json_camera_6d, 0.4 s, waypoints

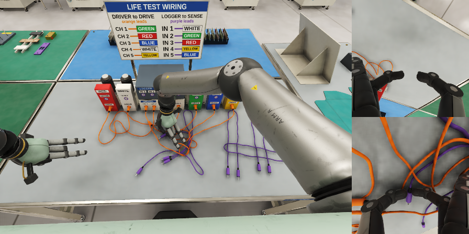R -50 89 793, -6 76 64, 76 45 -47, 7, tips 0 -15 128, 23 100 131, 0 10 131, -23 100 132. L -426 146 563, 2 41 91, -92 36 -14, 24, tips 0 22 129, 23 -100 131, 0 -20 130, -23 -103 129. Base. Head -2 53. Camera 693, 0 -60 -80
{"right": {"position": [-0.050, 0.089, 0.793], "rotation": [0.651, -0.458, 0.605, 0.757, 0.454, -0.470], "gripper": 0.007, "thumb": [0.000, -0.015, 0.128], "index": [0.023, 0.100, 0.131], "middle": [0.000, 0.010, 0.131], "ring": [-0.023, 0.100, 0.132]}, "left": {"position": [-0.426, 0.146, 0.563], "rotation": [0.384, 0.841, -0.381, -0.923, 0.359, -0.139], "gripper": 0.024, "thumb": [0.000, 0.022, 0.129], "index": [0.023, -0.100, 0.131], "middle": [0.000, -0.020, 0.130], "ring": [-0.023, -0.103, 0.129]}, "base": [0.000, 0.000, 0.000], "head": [-0.033, 0.927]}

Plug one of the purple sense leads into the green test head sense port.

{"right": {"position": [-0.049, 0.088, 0.790], "rotation": [0.656, -0.453, 0.604, 0.753, 0.453, -0.477], "gripper": 0.000, "thumb": [0.000, -0.009, 0.125], "index": [0.023, 0.090, 0.139], "middle": [0.000, -0.003, 0.123], "ring": [-0.023, 0.090, 0.139]}, "left": {"position": [-0.426, 0.147, 0.563], "rotation": [0.373, 0.845, -0.384, -0.928, 0.347, -0.137], "gripper": 0.023, "thumb": [0.000, 0.022, 0.129], "index": [0.023, -0.103, 0.129], "middle": [0.000, -0.020, 0.130], "ring": [-0.023, -0.102, 0.130]}, "base": [0.000, 0.000, 0.000], "head": [-0.033, 0.926]}
